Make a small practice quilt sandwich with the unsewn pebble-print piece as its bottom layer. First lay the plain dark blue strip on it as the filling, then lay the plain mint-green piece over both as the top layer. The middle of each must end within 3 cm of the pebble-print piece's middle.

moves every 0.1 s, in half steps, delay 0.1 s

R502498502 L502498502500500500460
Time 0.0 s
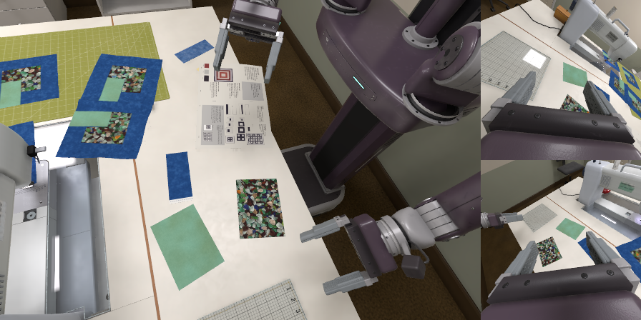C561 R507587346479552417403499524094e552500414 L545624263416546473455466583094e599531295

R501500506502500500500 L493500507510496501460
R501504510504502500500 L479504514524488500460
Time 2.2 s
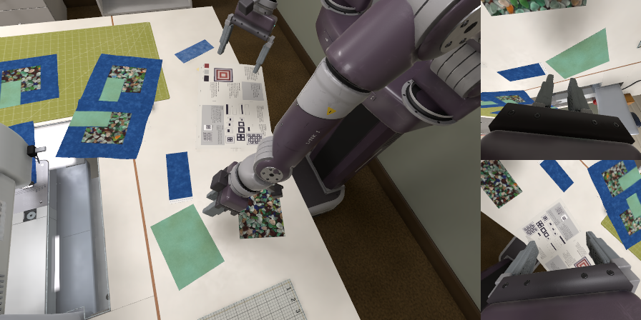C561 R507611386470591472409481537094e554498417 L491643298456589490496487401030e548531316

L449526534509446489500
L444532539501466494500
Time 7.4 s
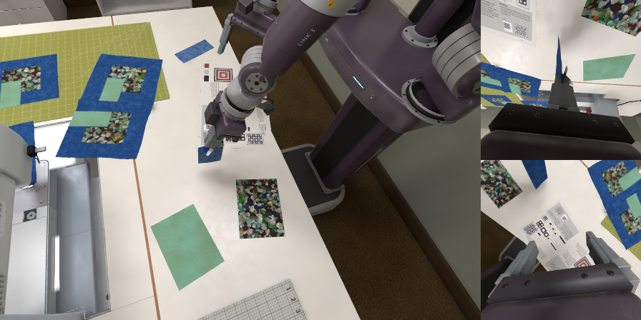C561 R507612386470591472409481537094e553498417 L497627332464593494516500401002e558516338

L599500539500504496500
L601504537500504496500
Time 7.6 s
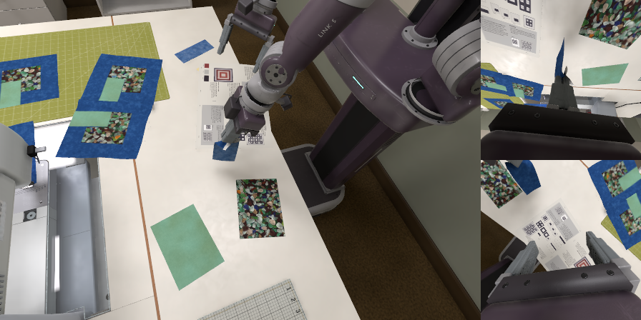C561 R506612386470591472409481537094e553498417 L505627335465593494515500401002e562515339

L596510530500506496500
L577524511
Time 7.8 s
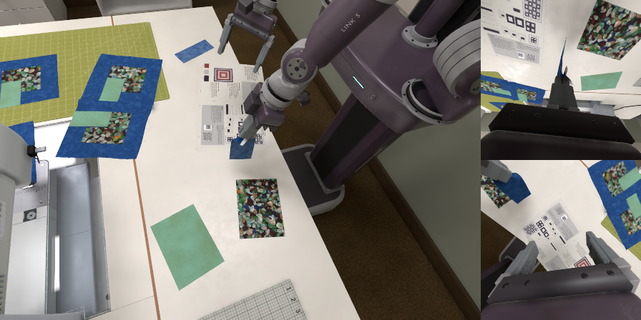C561 R507611387470591472409481537094e553498417 L518628339465594495513499401002e575515342

L554540484502502496500
L529554460
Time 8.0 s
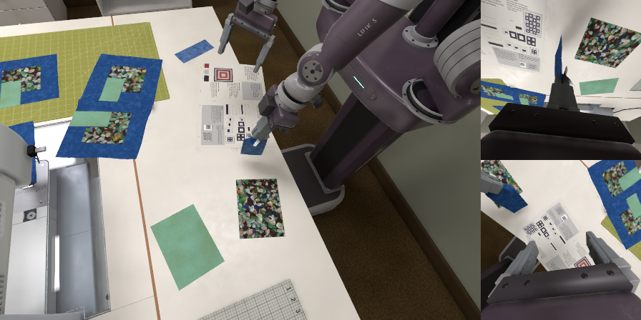C561 R507611387470591472409481537094e553498417 L523631339466594495512499401002e578516342

L513560443
L510558433
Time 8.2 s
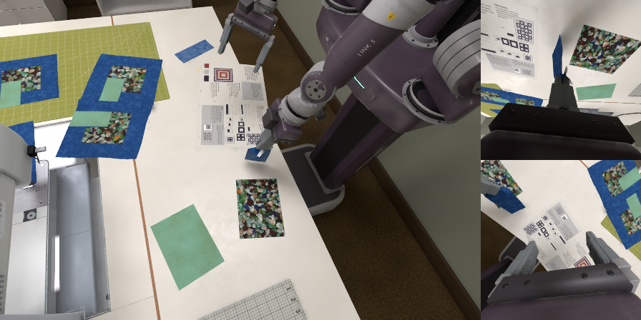C561 R507611386470591472409481537094e553498417 L525639332467594496512500401002e575522337

L508554428498500500500
L508550424
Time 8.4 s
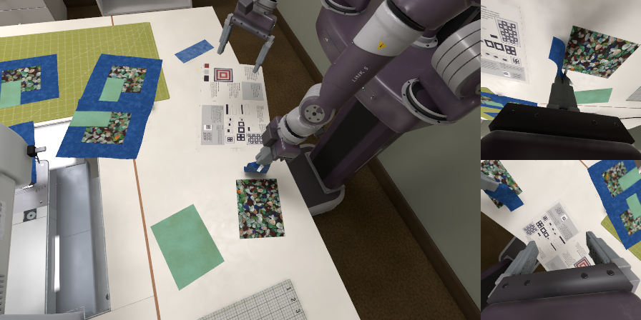C561 R506611386470591472409481537094e553498417 L526644326467594497512501401002e574525335

L508544424
L509538422
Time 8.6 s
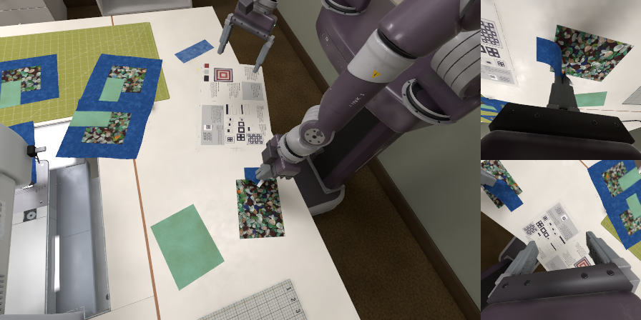C561 R507611386470591472409481537094e553498417 L527650318467594497511501401002e571530329

L507536422
L506534426
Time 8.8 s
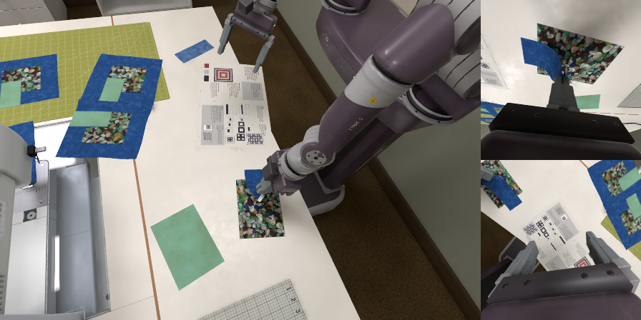C561 R507611386470591472409481537094e553498417 L528655307467594497511501401002e568535320

L506528430
L505526438
